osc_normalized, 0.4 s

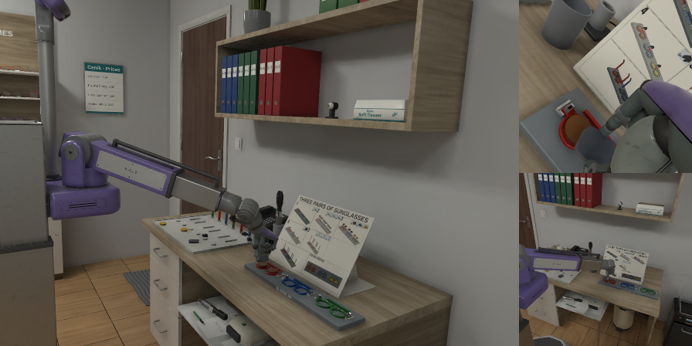R 596 -367 75, 0 0 -100, 97 24 0, 13, tips 15 22 122, 15 68 123, 7 33 70, -8 29 64, -17 31 56. Base. Camera -260 -1534 618, 57 81 -15, 82 -57 4

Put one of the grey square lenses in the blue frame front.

[0.069, -0.582, -0.059, -0.002, 0.003, -0.273, 1.00, 0.007, 0.003, -0.005, 0.000, 0.000, 0.000, 0.000, 0.000, 0.000, 0.000, 0.000, 0.000, 0.000, 0.000, 0.000, 0.000, 0.000, 0.000]
